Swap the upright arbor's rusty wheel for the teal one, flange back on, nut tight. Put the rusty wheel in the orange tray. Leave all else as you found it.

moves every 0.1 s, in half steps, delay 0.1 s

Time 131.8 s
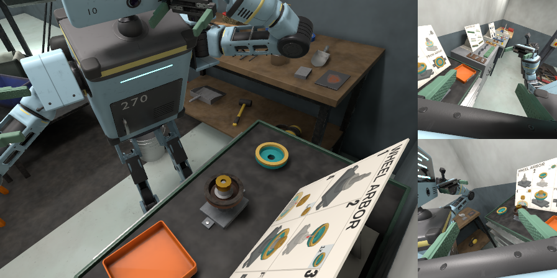C542 R407573356595507529527522406110e330635369 L474557409455529416411496546110e561587459

hold
R514506499500502506500 L517508496503494500500
R535514496500506516500 L542522491506486500500
R556524495501508524500 L567536486507476501500
R572530496500510531500 L586544482510468501500
R573532494501512533500e483418480 L589546481510468501500
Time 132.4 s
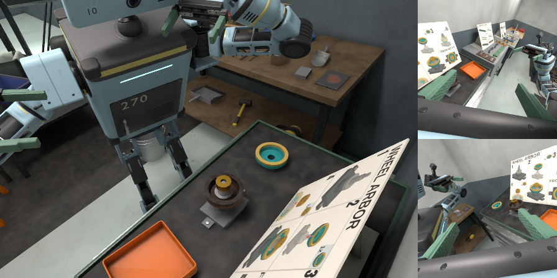C542 R416577355595520526520525405110e327629368 L484562407466532412406494534110e564590464

R565530492501512530500e506436471 L581544485510470501500
R560530491501510527496e531460461 L575542485511472499500
R562530492501512530500e560480448 L578542488511470499500
R566530493501512530492e581488442 L582544491510470501500
R572530493500512531500e588484443 L587550493510468501500
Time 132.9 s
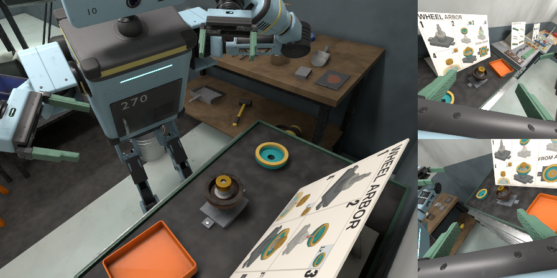C542 R434585353587547516502529404101e332615358 L507574403492541409400491505110e568597477

R575532493501512535495 L593552495511466499493
R575532493501512535500 L595552499511464499500
R575534493500514534495 L594554501513464500490
R573534494499514536500 L593554505513464500500
R573532494500512537494 L593556508511464499491
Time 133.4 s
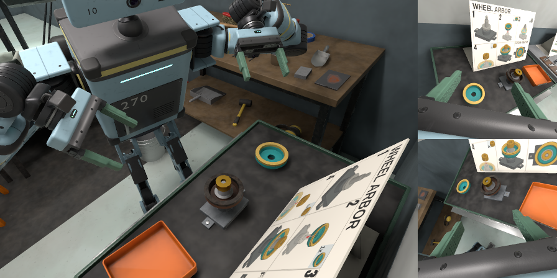C542 R455594351569572508482527406091e358608345 L532588402520551416404492472093e569602490

R573532494501512535500 L592556513511464499500
R573532494501512535495 L592556515511464499491
R572530496501512535500 L592556518513466500500
R572530496500512534496e597448509 L590556521513466500495
R572532496500512534500e586434516 L577548521510470501500
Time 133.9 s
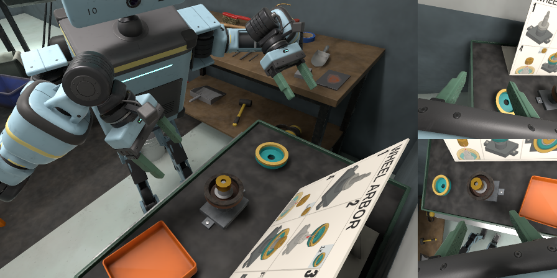C542 R475603349541591503463519409076e387599341 L557604405545559433419497442070e568606500

R572530496500514534500e589430526 L558538515507476501500
R572528496500514534500e599436537 L533522510504486498500
R570528494500512534500e608446550 L512508505501494498500
R561524497501510530500e601458554 L502502501
R548518496502508523500e582476552
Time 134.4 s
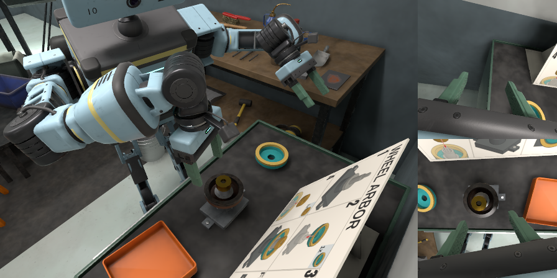C542 R494611348508600500448504414076e413582350 L568611408555562444428500430070e568607503

R528510498501504511500e551488533
hold
R500500500500500500500
R500502500500500500500
hold
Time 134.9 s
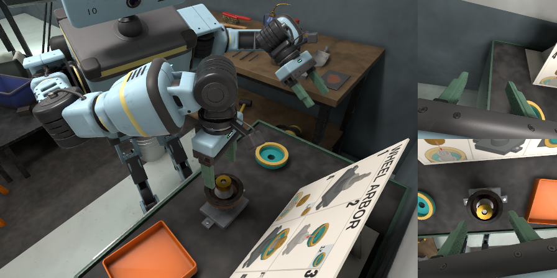C542 R499613347500600500446500416076e425578358 L568610408555562444428500430070e568607503

hold
hold
R500508500500510500493
R502520501500520500480
R503530503500526500500
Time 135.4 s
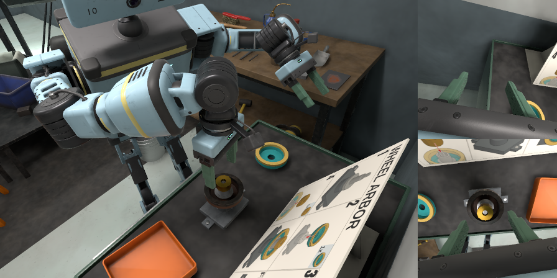C542 R499614348500600500442500419066e425578358 L568610408555562444428500430070e568607503

R505532504500532500485
R505534504500534500500
R503534503500534500500
R500528500500528500500
R500520500500526500500
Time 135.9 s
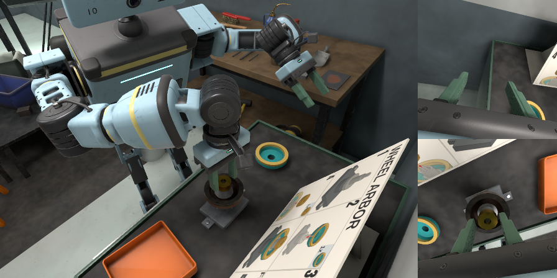C542 R500623349499600500420500440044e425583356 L568611408555562444428500430070e568607503

R500512500500550500500
R500504500500576500500
R498500499501588498500
R498498499500590497500
R500498500500590500500
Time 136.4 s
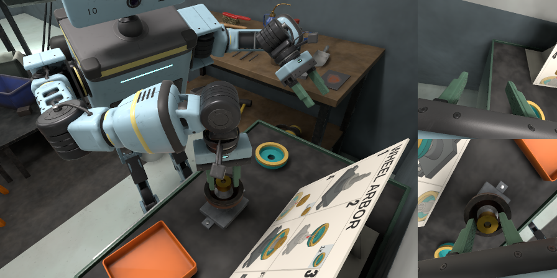C542 R500625348500600500400500496044e424584356 L568611408555562444428500430070e568607503

R502500501500584500500
R502500501500552500500
R500500500500518500500
hold
hold
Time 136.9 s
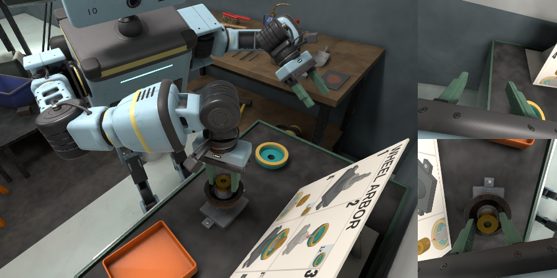C542 R500625348500600500410500544044e424584355 L568611408555562444428500430070e568607503

R500500500500500500479
hold
hold
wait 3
R500500500500490500500
R498500499500478500500
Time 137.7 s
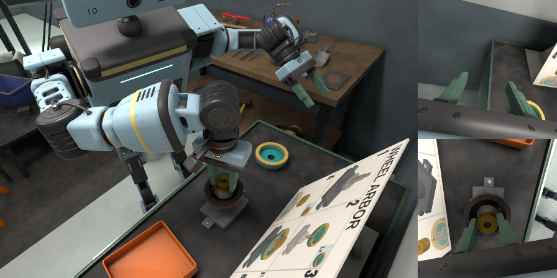C542 R500625348500600500410500544035e424584355 L568611408555562444428500430070e568607503

R498500499500460500500
R498500499500442500500
R498500499500420500500
R498500499500404500500
R498500499499398502500
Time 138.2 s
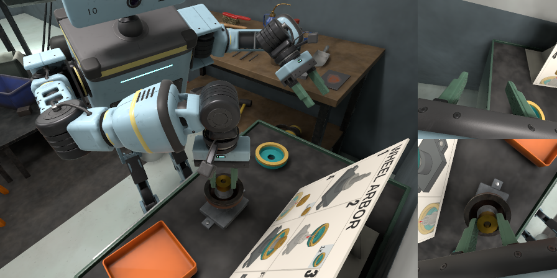C542 R500625348500600500400500501035e424584355 L568611408555562444428500430070e568607503

R498500499499398502500
R498500499499398502500
R498500499499398502500
R498500499499400502500
R498500499497400500500
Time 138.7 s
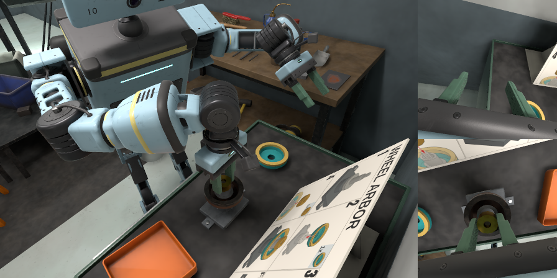C542 R500625348500600501442500419035e424585355 L568611408555562444428500430070e568607503

R498500499497398500500
R498500499497396500500
R498500499497398500500
R498500499497398500500
R498500499497398500500
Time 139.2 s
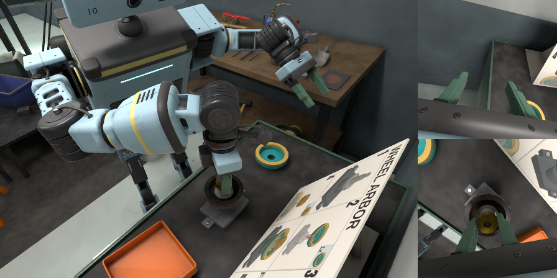C542 R500625348500600501533501406035e425585355 L568611408555562444428500430070e568607503

R498500499498398499500
R498500499498398499500
R498500499498398499500
R498500499498398499500
R498500499498398499500
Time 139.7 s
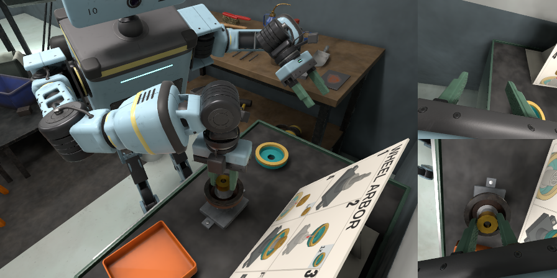C542 R500625348499600501597501474035e425586356 L568611408555562444428500430070e568607503

R498500499498398499500
R498500499498398499500
R498500499498398499500
R498500499498398499500
R498500499498398499500
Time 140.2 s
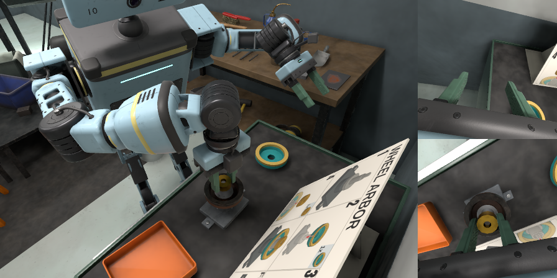C542 R500625348499600500576500565035e425586356 L568611408555562444428500430070e568607503

R498500499500406500510
R498500499500442500509
R500500500498478499500
hold
R500500500500508500500
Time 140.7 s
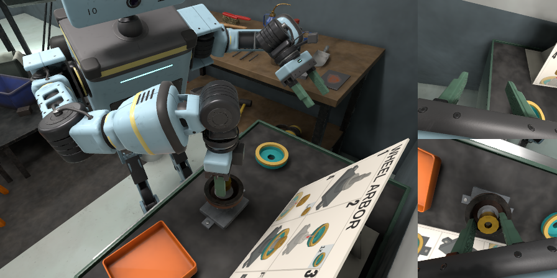C542 R500625348500600500521500598044e425586355 L568611408555562444428500430070e568607503

R500500500500548500500
R500500500501588498500
R502500501501606498500
R500500500500610500500
R500500500500610500500
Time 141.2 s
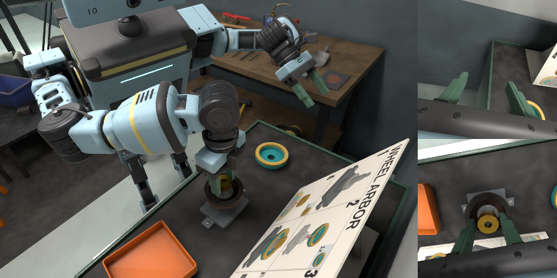C542 R500625348500600500569500572044e424586355 L568611408555562444428500430070e568607503

R500500500500610500500
R500500500501610498500
R500500500501610498500
R500500500500610500500
R500500500500610500500
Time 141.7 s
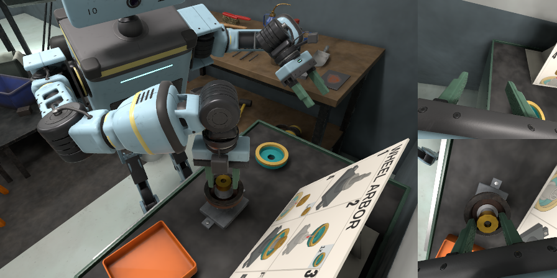C542 R500625348500600500597500477044e424586355 L568611408555562444428500430070e568607503

R500500500500610500500
R500500500501610498500
R500500500501610498500
R500500500500610500500
R500500500500610500500
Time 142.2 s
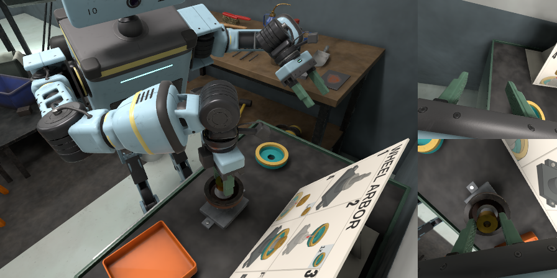C542 R500625348500600500529500404044e424586355 L568611408555562444428500430070e568607503

R500500500500610500500
R500500500500610500500
R500500500500610500500
R500500500500610500500
R500500500500610500500
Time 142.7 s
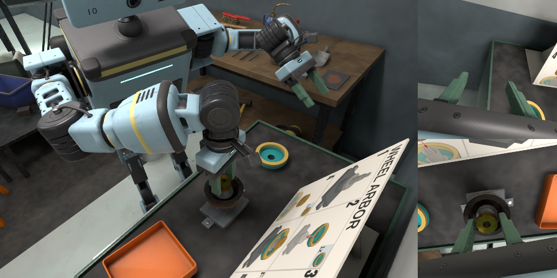C542 R500625348500600500432500427044e425585355 L568611408555562444428500430070e568607503

R500500500500610500500e499488502
R500500500501610498500
R500498500501610498500
R500500500500610500500
R500500500500610500500
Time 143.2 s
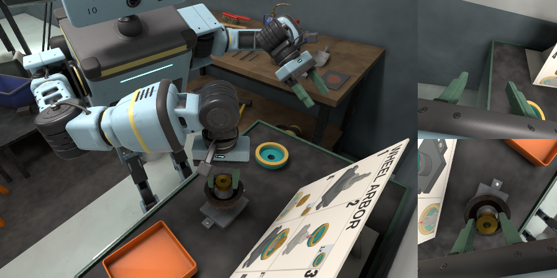C542 R500625348500600500402500522044e424584355 L568611408555562444428500430070e568607503

R502500501500610500500
R500500500500610500500
R500500500500602500500
R500500500501564498500
R500500500
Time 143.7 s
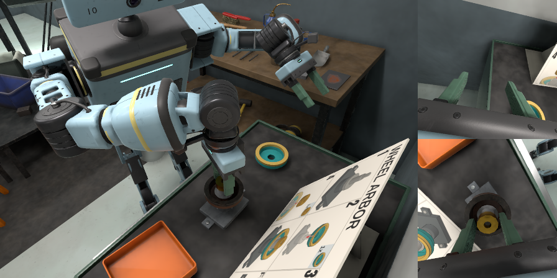C542 R500625348500600500467500595044e424583356 L568611408555562444428500430070e568607503

hold
R500500500500500500480
hold
hold
hold
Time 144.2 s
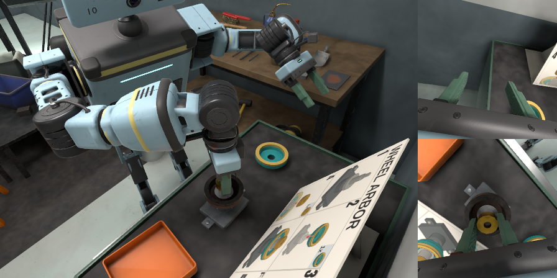C542 R500625348500600500477500597035e424583355 L568610408555562444428500430070e568607503

hold
hold
R500500500499454502500
R500500500499406502500
R500500500499390502500
R500500500500390500500
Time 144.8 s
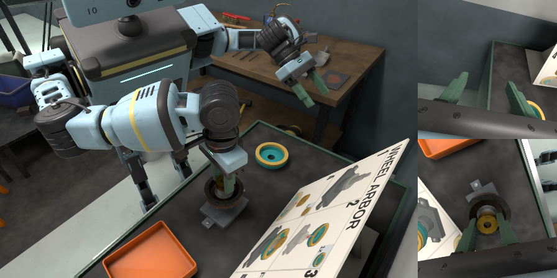C542 R500625348500600500437500578035e424583356 L568611408555562444428500430070e568607503

R500500500500390500500
R500500500500390500500
R500500500500390500500
R500500500499390502500
R500500500499390502500
